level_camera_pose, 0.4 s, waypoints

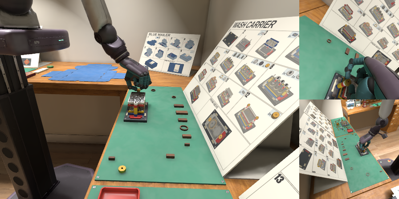R -37 236 630, 0 100 0, 99 0 -12, 0, tips 9 36 106, 28 56 109, 7 44 72, -10 41 65, -22 40 58. Base. Camera 1186, 1 39 92, 100 -3 0
R491559407500600500599500488000t500500500i500500500m500500500r500500500l500500500 B500500500

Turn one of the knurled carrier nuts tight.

Rt508502498i494496498r500500499
